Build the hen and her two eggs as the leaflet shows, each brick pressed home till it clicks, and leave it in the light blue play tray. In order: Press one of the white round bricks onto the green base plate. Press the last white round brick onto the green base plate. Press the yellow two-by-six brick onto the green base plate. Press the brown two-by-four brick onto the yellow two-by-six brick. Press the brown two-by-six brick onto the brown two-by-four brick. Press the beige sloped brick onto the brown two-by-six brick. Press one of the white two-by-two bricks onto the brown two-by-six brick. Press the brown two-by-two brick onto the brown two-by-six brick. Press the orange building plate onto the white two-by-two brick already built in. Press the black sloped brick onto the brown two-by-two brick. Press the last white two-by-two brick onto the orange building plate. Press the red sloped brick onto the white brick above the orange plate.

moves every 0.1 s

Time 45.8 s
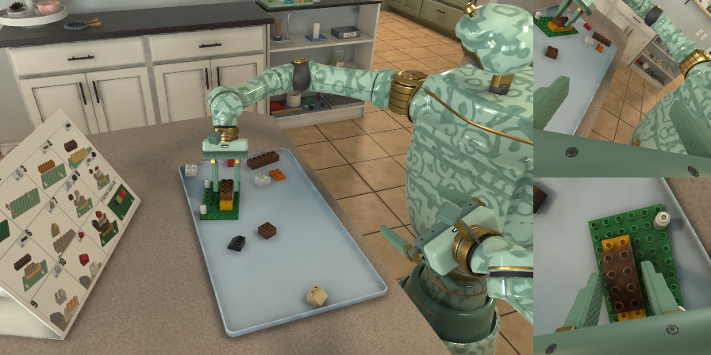C535 R478664477500590457400499499042e528616553 L566614395468525591583461540110e636651345

R501483500
R501481495
R500489486
R500496485
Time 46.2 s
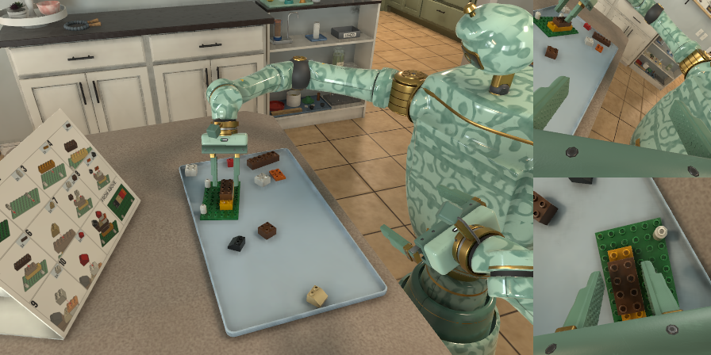C535 R478658473500590457400499499042e527614551 L567614395468525591583461540110e637651346

R500499491
hold
hold
R501499500500500500466
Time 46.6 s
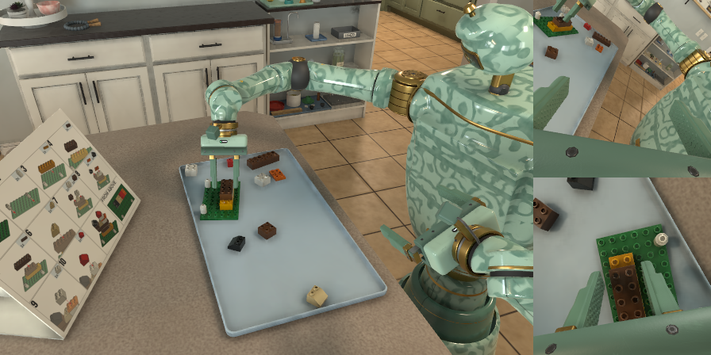C535 R478658472500590457400499499041e526614549 L566614395468525591583461540110e636651345

hold
hold
hold
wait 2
R500501501
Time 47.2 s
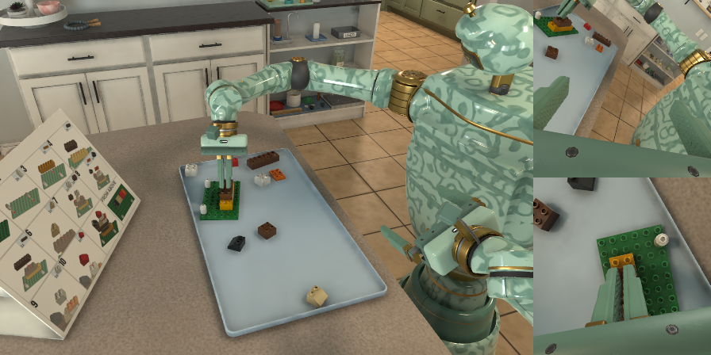C535 R478658472500590457400499499005e526614549 L566614395468525591583461540110e637651346

R501505501
R501508500
R501510499
R500510499
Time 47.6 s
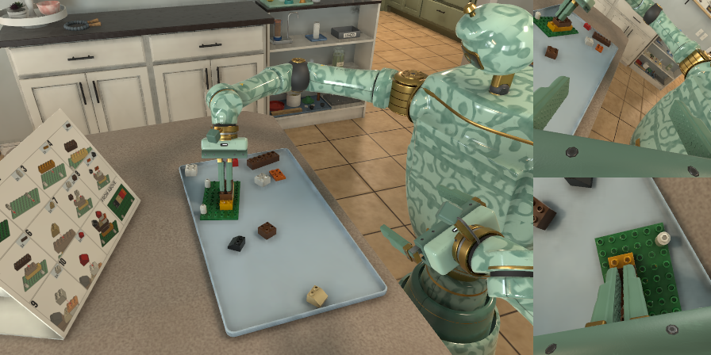C535 R478661472499590456400499499006e526615549 L567614395468525591583461540110e636651345

R500511499
R500512498
R500513498
R500511499
R500503500
